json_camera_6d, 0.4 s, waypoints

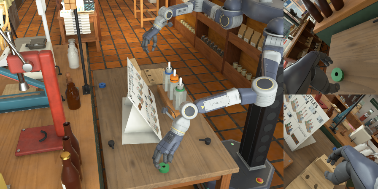R 51 -278 1675, 1 85 52, -89 25 -38, 23, tips 15 28 124, 24 66 125, 7 66 125, -10 40 66, -21 39 59. L 93 274 1120, 2 86 52, 75 -36 56, 61, tips 15 -9 124, 24 -85 126, 7 -84 125, -10 -40 66, -21 -39 60. Base. Camera 861, -2 -85 -52
{"right": {"position": [0.051, -0.278, 1.675], "rotation": [0.458, 0.460, -0.761, -0.889, 0.250, -0.384], "gripper": 0.023, "thumb": [0.015, 0.028, 0.124], "index": [0.024, 0.066, 0.125], "middle": [0.007, 0.066, 0.125], "ring": [-0.010, 0.040, 0.066], "little": [-0.021, 0.039, 0.059]}, "left": {"position": [0.093, 0.274, 1.120], "rotation": [-0.664, -0.373, 0.648, 0.747, -0.358, 0.560], "gripper": 0.061, "thumb": [0.015, -0.009, 0.124], "index": [0.024, -0.085, 0.126], "middle": [0.007, -0.084, 0.125], "ring": [-0.010, -0.040, 0.066], "little": [-0.021, -0.039, 0.060]}, "base": [0.000, 0.000, 0.000]}

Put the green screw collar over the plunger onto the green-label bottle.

{"right": {"position": [0.051, -0.278, 1.675], "rotation": [0.464, 0.457, -0.759, -0.886, 0.253, -0.389], "gripper": 0.023, "thumb": [0.015, 0.028, 0.124], "index": [0.024, 0.065, 0.125], "middle": [0.007, 0.066, 0.125], "ring": [-0.010, 0.040, 0.065], "little": [-0.021, 0.039, 0.060]}, "left": {"position": [0.094, 0.301, 1.137], "rotation": [-0.665, -0.372, 0.647, 0.746, -0.358, 0.561], "gripper": 0.061, "thumb": [0.015, -0.008, 0.124], "index": [0.024, -0.085, 0.126], "middle": [0.007, -0.084, 0.125], "ring": [-0.010, -0.040, 0.066], "little": [-0.021, -0.040, 0.059]}, "base": [0.000, 0.000, 0.000]}
